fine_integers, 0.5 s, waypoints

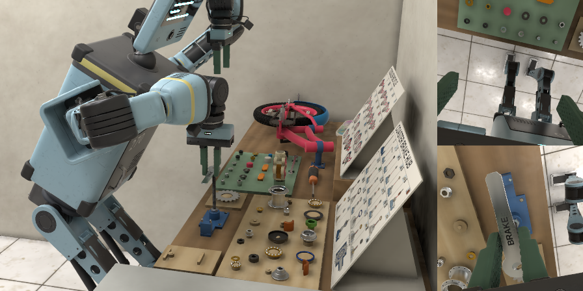R 392 -230 159, 0 0 -100, -100 -1 0, 19. L 319 179 354, 0 0 -100, 0 -100 0, 110. Base. Camera 715 -1389 627, -24 92 -32, 97 25 -1
39216,-23038,15926,-22316,22085,76,1946,31945,17852,35389,31416,51,9,11000,0,0,0

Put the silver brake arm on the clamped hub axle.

39011,-23080,9859,-22317,22084,74,7,31938,17839,35394,31418,49,16,11000,-7,-9,0
